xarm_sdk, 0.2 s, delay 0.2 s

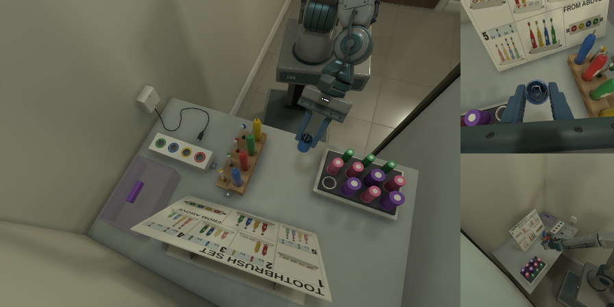R 576 3 226, 66 -23 -71, -34 -94 -1, 31. Camera 889 -54 775, -39 -20 -90, -24 96 -11
arm.set_servo_cartesian([576.2, 3.1, 226.1, -179.5, -44.4, -20.1])
arm.set_gripper_position(237)

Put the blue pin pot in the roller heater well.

arm.set_servo_cartesian([604.0, 86.7, 174.0, -179.8, -38.9, -9.3])
arm.set_gripper_position(163)
